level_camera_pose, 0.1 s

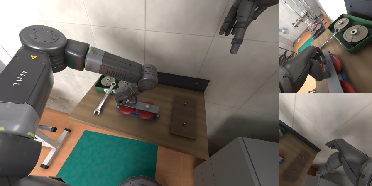R 247 150 341, 0 100 0, 24 0 97, 96, tips 15 -12 123, 21 106 124, 4 106 125, -13 107 122, -28 104 102. L -74 472 373, 0 100 0, 97 0 -24, 16, tips 17 -25 107, 17 -69 108, 6 -44 74, -10 -40 66, -21 -39 59. Base. Head 14 46. Camera 1414, -1 73 68, 100 2 0
R562538335500600500524500597096t500500500i500500500m500500500r500500500l500500500 L482618343500600500597500476016t500500500i500500500m500500500r500500500l500500500 B500500500 E500500

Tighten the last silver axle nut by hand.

L482618343500600500597500475015
